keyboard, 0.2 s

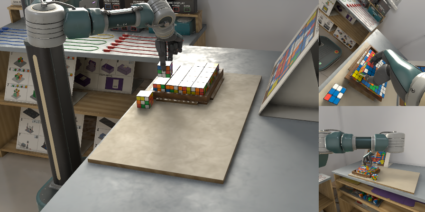R -12 538 1342, -1 100 0, 22 0 98, 38, tips 15 20 124, 23 73 125, 6 73 126, -10 42 56, -22 41 51. Base. Camera 657, -3 46 89, 100 6 0

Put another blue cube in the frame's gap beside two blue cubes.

> d13 w29 q17 x15
